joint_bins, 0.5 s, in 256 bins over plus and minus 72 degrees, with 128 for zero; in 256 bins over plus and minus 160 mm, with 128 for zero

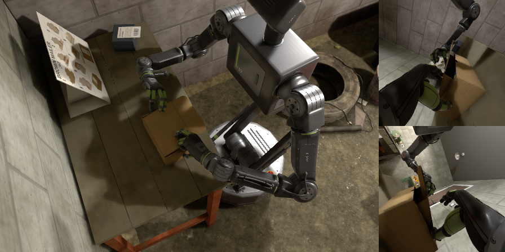R joints 7 31 -2 100 121 -72 -107, 424 -141 919, 46 76 -47, -30 63 72, 71, tips 16 3 122, 24 89 125, 6 89 125, -10 40 66, -21 39 59. L joints 14 39 -30 117 93 -43 -78, 405 41 886, 46 -54 -70, 14 83 -55, 71, tips 15 -5 125, 23 -91 125, 6 -89 125, -10 -40 66, -22 -39 60. Torso joints 395. Base. Camera 618 535 1995, -22 -44 -87, -87 49 -2

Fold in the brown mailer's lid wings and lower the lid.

128 128 127 125 128 127 127 215 127 128 127 128 128 128 128 128 128 128 128 128 128 128 128 128 128 127 126 129 127 128 182 128 128 128 128 129 128 128 128 128 128 128 128 128 128 128 128 128 128 128
